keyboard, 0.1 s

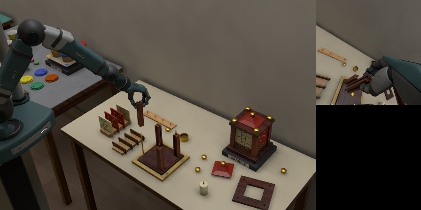R -155 1060 1468, 2 100 -4, 91 0 41, 20, tips 15 30 124, 24 65 125, 7 65 125. Base. Camera 1361, -4 59 81, 100 7 0

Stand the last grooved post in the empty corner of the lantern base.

> a1 r5 s16 e2 x15
